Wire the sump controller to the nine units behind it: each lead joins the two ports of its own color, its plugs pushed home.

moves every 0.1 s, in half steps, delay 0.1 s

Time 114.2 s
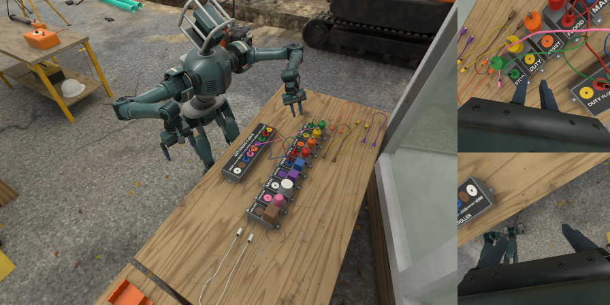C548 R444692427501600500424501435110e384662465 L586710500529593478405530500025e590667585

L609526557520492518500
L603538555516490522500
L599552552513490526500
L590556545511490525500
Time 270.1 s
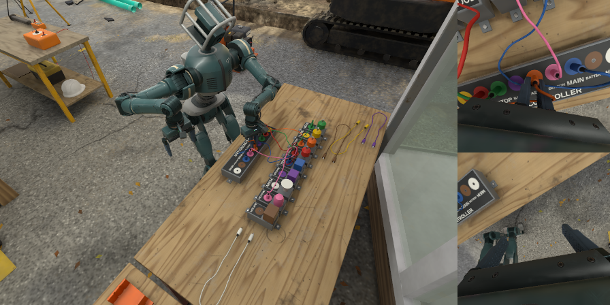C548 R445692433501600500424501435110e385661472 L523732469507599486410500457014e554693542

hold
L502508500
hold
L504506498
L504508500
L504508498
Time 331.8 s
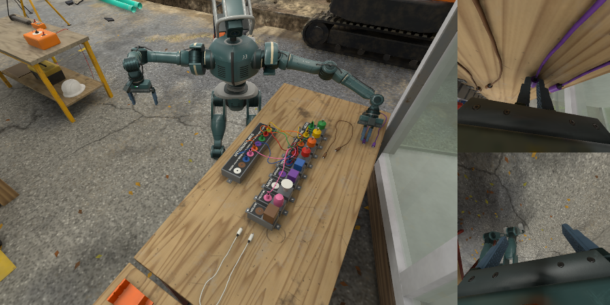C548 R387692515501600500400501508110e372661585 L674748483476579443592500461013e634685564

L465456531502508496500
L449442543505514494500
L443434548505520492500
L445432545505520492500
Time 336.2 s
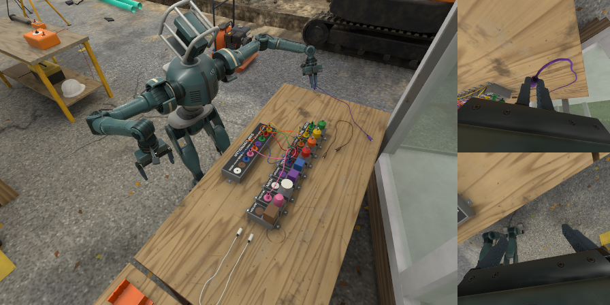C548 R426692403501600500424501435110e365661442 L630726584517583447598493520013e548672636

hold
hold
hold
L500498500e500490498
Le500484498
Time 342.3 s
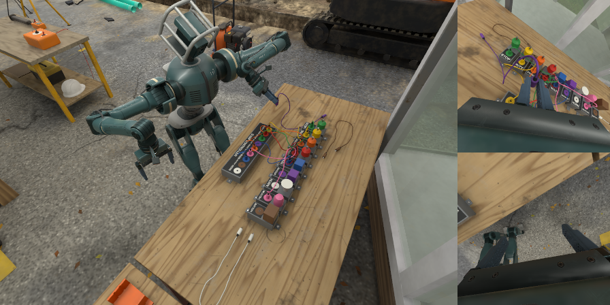C548 R426692403501600500424501435110e365661442 L556684499571563468477477405013e566644570

L564464559493476505500e490482581
L564464565493474505500e487486583
L561464571493472505500e484490581
L558466576491472505500e480496580
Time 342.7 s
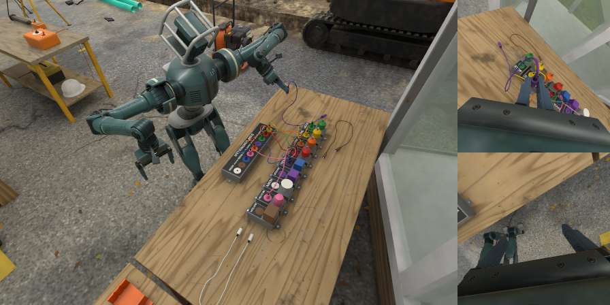C548 R426692403501600500424501435110e365661442 L570676512573565478496472404013e564640588

L554472580491472505500e480502580
L550478582491472505500e478508576
L546484581491474505500e479516570
L540492579489476505500e481524566
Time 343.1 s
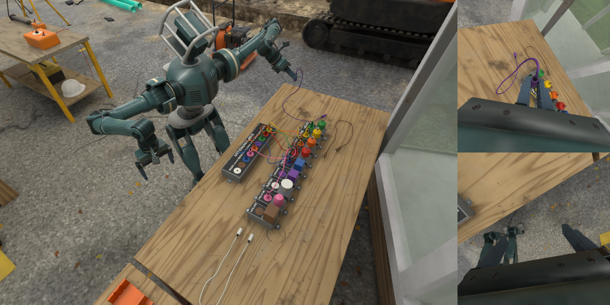C548 R426692403501600500424501435110e365661442 L582671529573567488516466408013e560641605

L533500574489478505500e484530561
L527506567490480503500e485536553
L522514559490484503500e487542547
L515520546490488503500e492546539
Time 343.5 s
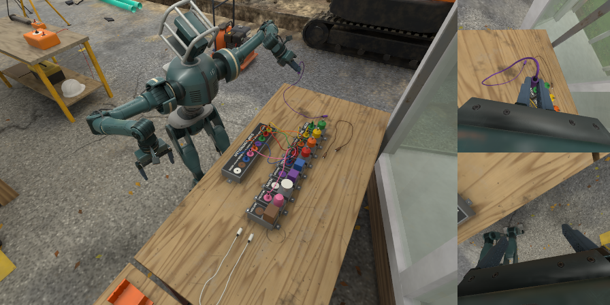C548 R426692403501600500424501435110e365661442 L588671544572569493531459414013e556648619

L511522533490492503500e495546530
L508524523492494503500e500546522
L503526512492498501500e502548516
L500526504492502501500e503546512
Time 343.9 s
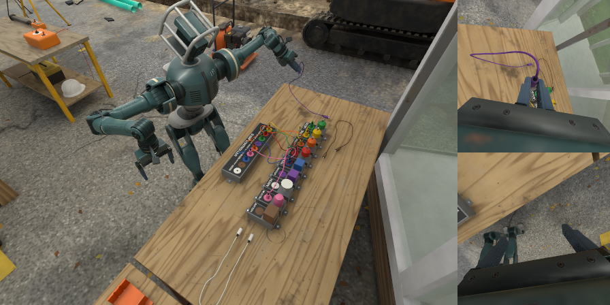C548 R426692403501600500424501435110e365661442 L590676550571570491536454419013e555658626

L498522498494504501500e506542505
L497518492494504503500e506532501
L495518487494504503500e506528499
L493514485494506501500e506524497
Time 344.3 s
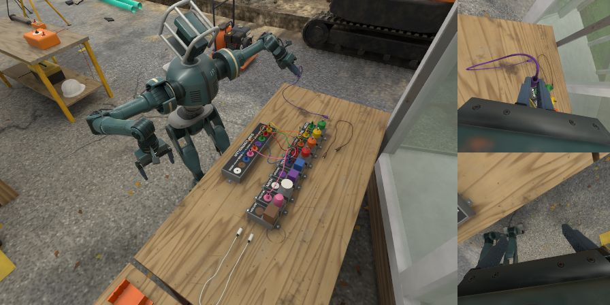C548 R426692403501600500424501435110e365661442 L590681549569571485535450421013e556668627

L495512487496506500500
L495508487496504500500
L497506492498502502500
L498502496
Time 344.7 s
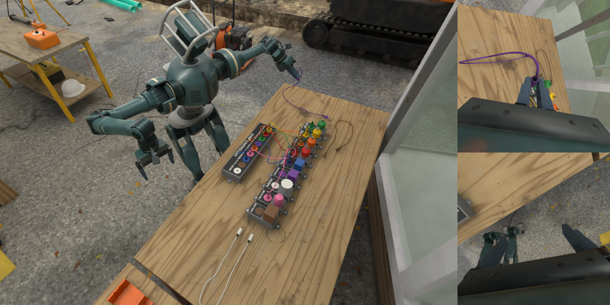C548 R426692403501600500424501435110e365661442 L589683546568570481532447421013e557673626

hold
L500500500500502500500
hold
L500500500500500500500
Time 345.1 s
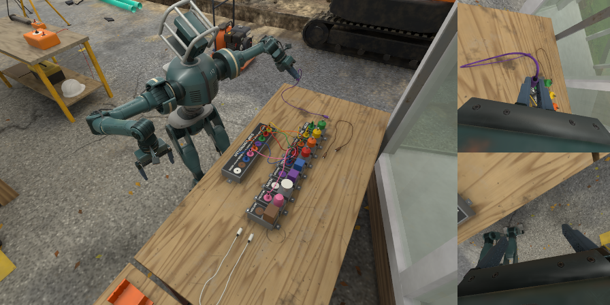C548 R426692403501600500424501435110e365661442 L588683546568571480531447421013e557672626

hold
hold
hold
L500504496e498492504
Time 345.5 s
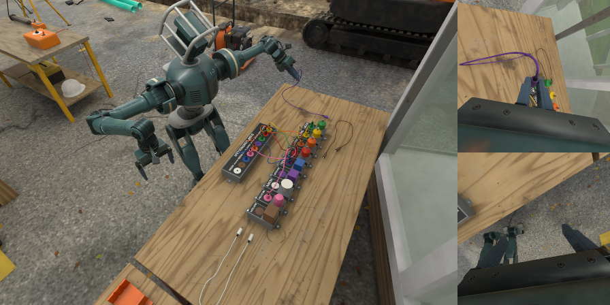C548 R425692403501600500424501435110e365661442 L588683546568571480532447421013e557672627

L499510492500502502500e498492504
L497510492498504502500e506512497
L497508492e512542485
L494514481498506502500e523554470
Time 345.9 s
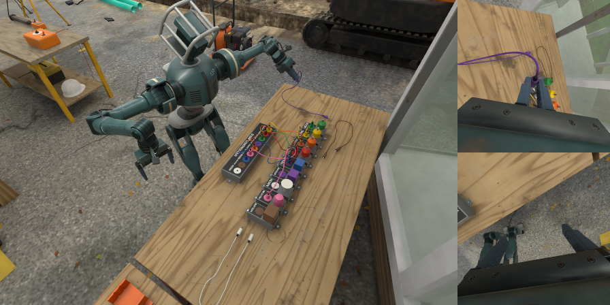C548 R426692403501600500424501435110e365661442 L588685544567571478531447421013e557672626

L486526464499512506500e526552464
L477532445497518508500e524542460
L471530433495522508500e525536454
L462526424495526510500e525528448
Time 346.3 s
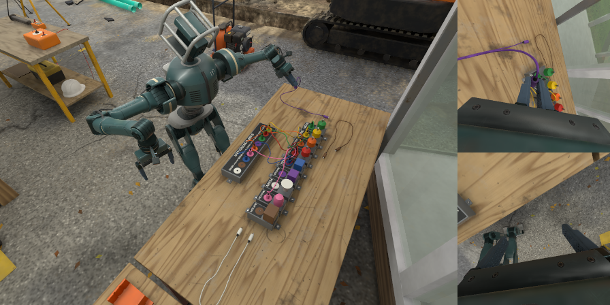C548 R426692403501600500424501435110e365661442 L584690535561573470525446419013e562683619

L452520417497530510500e526516438
L445514414497530510500e527508436
L440508415497530510500e524500438
L440504421499530510500e522492442
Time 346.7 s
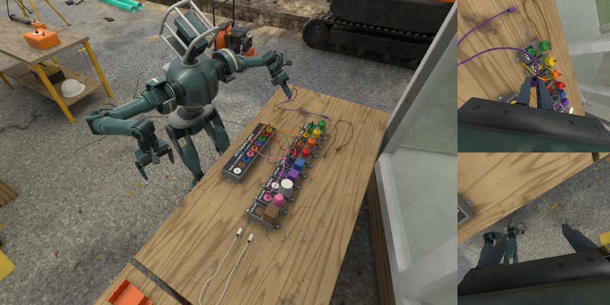C548 R426692403501600500424501435110e365661442 L573694517548576457510446417013e568687606

L443500432499530510500e515486447
L445498444499526508500e512486457
L454496457499520506500e509484467
L465498468500514504500e507486475
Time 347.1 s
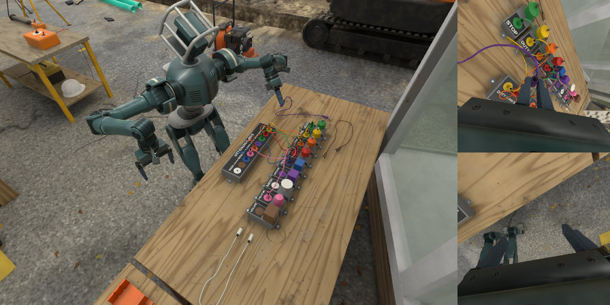C548 R426692403501600500424501435110e365661442 L560694503534578448496446416013e572685594

L480498482500510502500e503494486
L491500493500504502500e501500492
Le500498500
L502500500
